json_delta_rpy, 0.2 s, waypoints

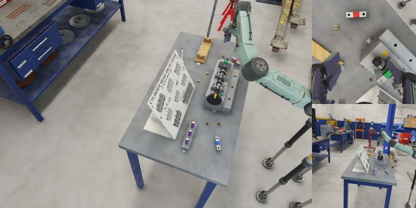R 722 -263 211, 0 0 -100, -71 71 0, 92. Base. Camera 641 945 1107, 28 -53 -80, -90 -43 -3

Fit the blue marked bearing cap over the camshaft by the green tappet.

{"arm": {"position": {"x": -20.4, "y": 85.1, "z": 0.6}, "rotation": {"roll": 0.5, "pitch": 0.0, "yaw": 0.2}}, "base": {"forward": -0.4, "left": -0.3, "turn_left": -0.1}}
